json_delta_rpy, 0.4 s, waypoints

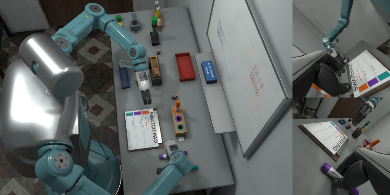R 502 -124 16, 0 3 -100, -1 100 3, 14, tips 15 29 125, 21 57 126, 4 59 126. L 422 125 109, 5 -32 -95, -16 93 -32, 30, tips 15 -24 124, 21 -69 125, 4 -69 125. Base. Camera 375 -581 1326, 4 51 -86, 99 -12 -3

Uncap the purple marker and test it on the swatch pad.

{"right": {"position": {"x": -23.0, "y": 23.6, "z": 31.5}, "rotation": {"roll": 1.6, "pitch": -4.0, "yaw": 0.7}, "grip": 0.00, "thumb": {"thumb_x": 1.0, "thumb_y": 19.1, "thumb_z": -5.8}, "index": {"index_x": -0.9, "index_y": -12.5, "index_z": -4.4}, "middle": {"middle_x": 0.5, "middle_y": -4.7, "middle_z": -2.2}}, "left": {"position": {"x": 0.1, "y": 0.1, "z": 0.1}, "grip": 0.35, "thumb": {"thumb_x": 0.0, "thumb_y": 2.0, "thumb_z": 0.0}, "index": {"index_x": 0.0, "index_y": -2.0, "index_z": 0.0}, "middle": {"middle_x": 0.0, "middle_y": -1.9, "middle_z": 0.0}}}
